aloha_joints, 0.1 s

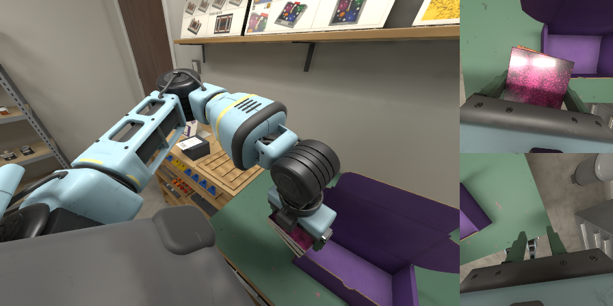R joints 149 50 -119 117 103 -77 60, 461 -245 135, 4 0 -100, 0 -100 0, 40. L joints 141 41 -105 131 86 -79 92, 424 148 137, 28 0 -96, 2 -100 1, 97. Torso joints 384. Base. Head 53 34. Camera 176 71 485, 50 66 -56, 80 -60 0
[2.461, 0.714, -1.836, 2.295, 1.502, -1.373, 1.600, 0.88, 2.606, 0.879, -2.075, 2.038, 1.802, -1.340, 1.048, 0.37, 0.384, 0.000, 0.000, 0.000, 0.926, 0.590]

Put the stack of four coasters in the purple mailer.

[2.450, 0.602, -1.808, 2.274, 1.510, -1.370, 1.678, 0.79, 2.603, 0.879, -2.076, 2.039, 1.800, -1.337, 1.050, 0.37, 0.385, 0.000, 0.000, 0.000, 0.924, 0.590]
